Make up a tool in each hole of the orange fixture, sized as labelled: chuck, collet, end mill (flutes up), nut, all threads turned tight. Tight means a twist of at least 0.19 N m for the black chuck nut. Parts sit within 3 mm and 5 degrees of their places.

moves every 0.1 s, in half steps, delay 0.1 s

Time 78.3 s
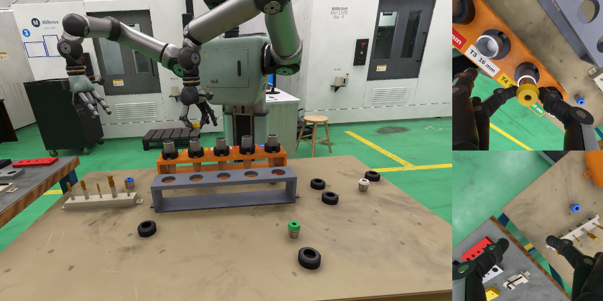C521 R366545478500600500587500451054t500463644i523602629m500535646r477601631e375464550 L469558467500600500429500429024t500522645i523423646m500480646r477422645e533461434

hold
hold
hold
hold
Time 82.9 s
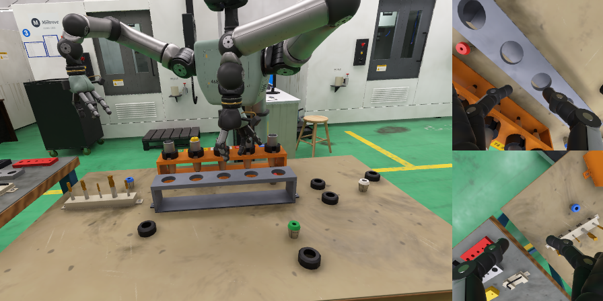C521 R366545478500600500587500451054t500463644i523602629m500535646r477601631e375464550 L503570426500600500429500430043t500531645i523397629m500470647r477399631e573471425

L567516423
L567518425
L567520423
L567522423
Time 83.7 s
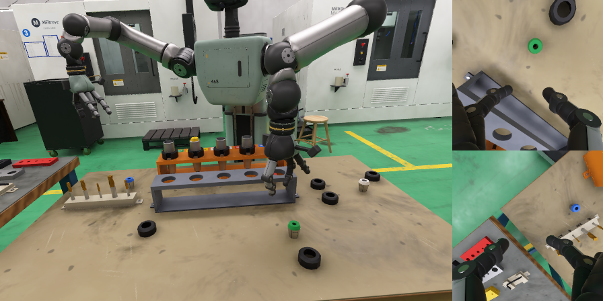C521 R366545478500600500587500451054t500463644i523602629m500535646r477601631e375464550 L533580388500600500428500431043t500531645i523397629m500470647r477397629e591479427

L542538454e499536490
L525536473e491524491
L511522491e493512495
Le494504497
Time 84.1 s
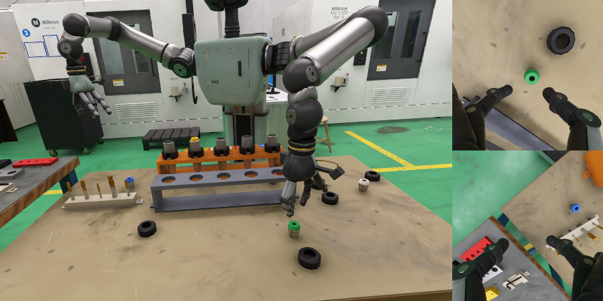C521 R366545477500600500587500451054t500463644i523602629m500535646r477601631e375464550 L540589379500600500428500431043t500531645i523397629m500470647r477397629e592486425

hold
hold
hold
L502498502500502500500
L500508500
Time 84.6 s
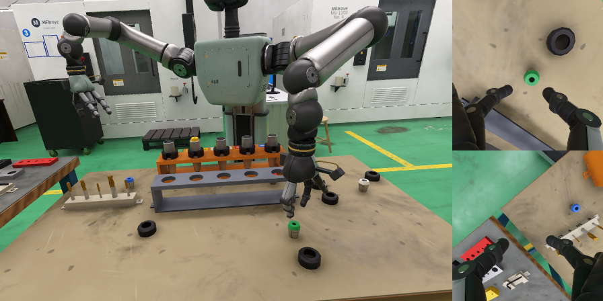C521 R366545478500600500587500451054t500463644i523602629m500535646r477601631e375464550 L540589379500600500428499431043t500531645i523397629m500470647r477397629e592486425

L494524497e487528489
L491538495e480536486
L494546497e477532486
L496542498500500498500e483530490
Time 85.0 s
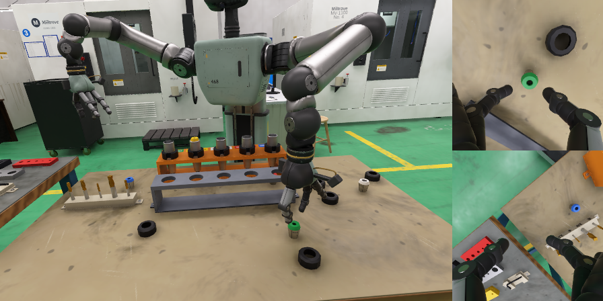C521 R366545478500600500587500451054t500463644i523602629m500535646r477601631e375464550 L539594378500600500427500431043t500531645i523397629m500470647r477397629e590490424

L500534502e489524493
L502524502e489512495
L502520502e494508497
L500512502
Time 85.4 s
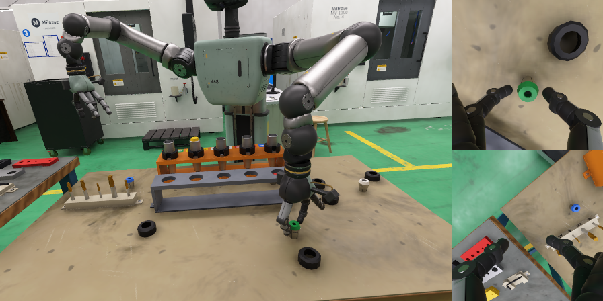C521 R366545478500600500587500451054t500463644i523602629m500535646r477601631e375464550 L538602378501600500427501431043t500531645i523397629m500470647r477397629e588495422

L500506502
hold
hold
hold
hold
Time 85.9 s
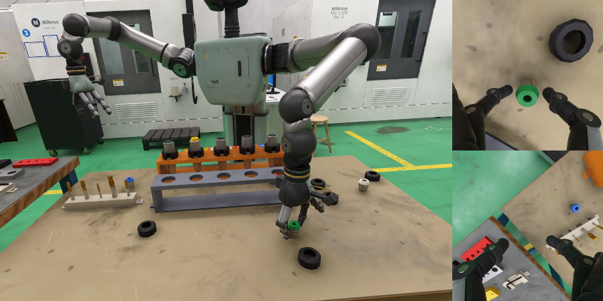C521 R366545478500600500587500451054t500463644i523602629m500535646r477601631e375464550 L538604378501600500427500431043t500531645i523397629m500470647r477397629e587496422

hold
hold
L500498502
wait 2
Lt500497500m500504500
Lt500495500m500505500
Lm500505500
Lt500496500m500505500
Lt500496500m500505500
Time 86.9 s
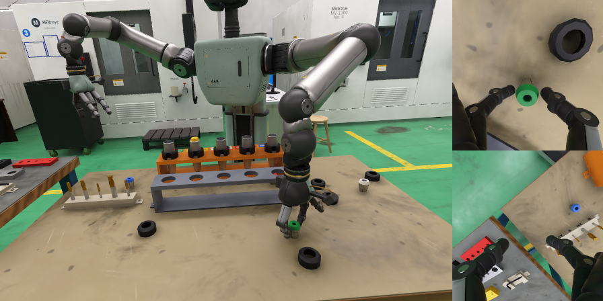C521 R366545478500600500587500451054t500463644i523602629m500535646r477601631e375464550 L538604378501600500427500431037t500528645i523397629m500474647r477397629e587496422

Lt500496500m500505500
Lt500496500m500505500
Lt500496501m500500499
Lt500499500m500503499
Lt500496499i500501501m500510497r500502502
L502498502t500491496i500504504m500518494r500506505
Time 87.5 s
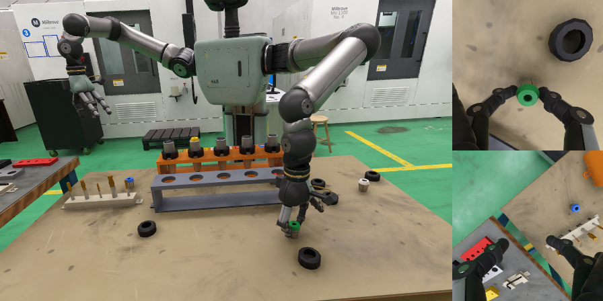C521 R366545478500600500587500451054t500463644i523602629m500535646r477601631e375464550 L538604378501600500427500431027t500523645i523397629m500478647r477397629e587496422

Lt500488495i500508506m500521492
L498484504i500507506m500519493r500506505
L495458507t500487496i500506505m500519493r500506505
L480438520i500507505r500506505
